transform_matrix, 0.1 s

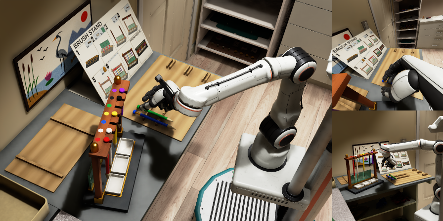R 575 165 1070, 69 3 -72, -11 -98 -15, 20, tips 21 46 176, 34 87 178, 9 87 178, -14 57 94, -31 56 84. Base. Camera 295 1187 2159, 13 -67 -73, -96 -26 7
matrix: 0.714 -0.113 0.691 0.575 -0.187 -0.982 0.033 0.165 0.675 -0.153 -0.722 1.070; gripper: 0.020; thumb: 0.021 0.046 0.176; index: 0.034 0.087 0.178; middle: 0.009 0.087 0.178; ring: -0.014 0.057 0.094; little: -0.031 0.056 0.084
base: 0.000 0.000 0.000

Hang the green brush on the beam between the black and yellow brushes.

matrix: 0.816 -0.119 0.565 0.572 -0.206 -0.974 0.092 0.144 0.540 -0.191 -0.820 1.056; thumb: 0.022 0.046 0.176; little: -0.030 0.056 0.084
